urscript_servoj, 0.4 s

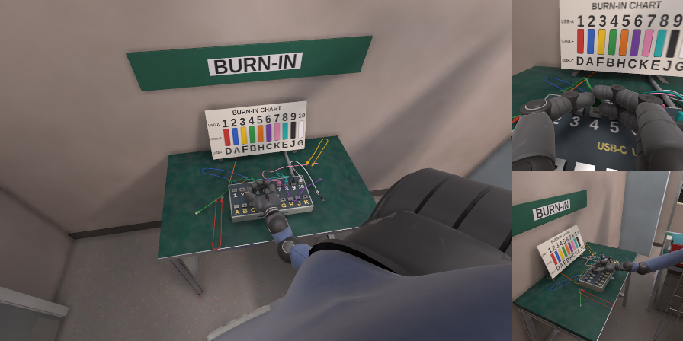R joints -23 20 -9 110 30 -15 109, 634 -418 95, 93 -29 -23, -31 -95 -5, 1, tips 0 -16 160, 15 1 158, -15 13 161. Torso joints 942. Base. Head -35 50. Camera 114 -50 953, 53 -36 -77, -57 -82 0
servoj([-0.4088, 0.3432, -0.1640, 1.9186, 0.5155, -0.2548, 1.8991])
rq_move(253)
set_thumb([0.000, -0.016, 0.160])
set_index([0.015, 0.001, 0.158])
set_middle([-0.015, 0.013, 0.161])
set_torso([0.942])
set_base([0.000, 0.000, 0.0000])
set_head([-0.6096, 0.8740])

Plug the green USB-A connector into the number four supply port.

servoj([-0.3947, 0.3248, -0.1488, 1.9557, 0.5098, -0.3986, 1.8944])
rq_move(255)
set_thumb([0.000, -0.007, 0.154])
set_index([0.015, -0.002, 0.156])
set_middle([-0.015, 0.004, 0.156])
set_base([0.000, 0.000, 0.0003])
set_head([-0.6075, 0.8730])
